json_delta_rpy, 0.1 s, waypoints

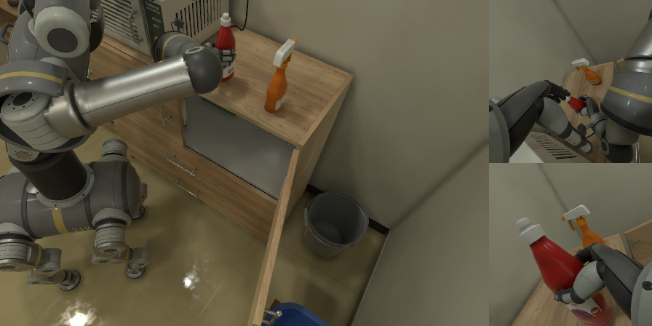R 640 158 985, 69 66 -30, 69 -72 0, 43, tips 12 8 105, 17 64 105, 3 64 105, -11 63 102, -23 60 92. L 494 108 1181, 0 0 -100, -100 0 0, 81, tips 13 10 103, 18 -89 104, 3 -90 105, -11 -90 102, -24 -88 86. Camera 489 -702 1581, 16 56 -81, 98 -20 6

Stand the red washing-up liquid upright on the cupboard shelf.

{"right": {"position": {"x": -0.9, "y": -0.1, "z": 5.0}, "rotation": {"roll": 0.1, "pitch": 0.0, "yaw": 0.0}, "grip": 0.37, "thumb": {"thumb_x": 2.5, "thumb_y": 37.5, "thumb_z": -10.2}, "index": {"index_x": -0.4, "index_y": -20.1, "index_z": -5.2}, "middle": {"middle_x": -0.1, "middle_y": -10.9, "middle_z": -3.1}, "ring": {"ring_x": 0.4, "ring_y": -5.3, "ring_z": -1.0}, "little": {"little_x": -0.3, "little_y": -0.9, "little_z": -0.1}}, "left": {"position": {"x": 0.2, "y": -0.2, "z": -0.3}}}
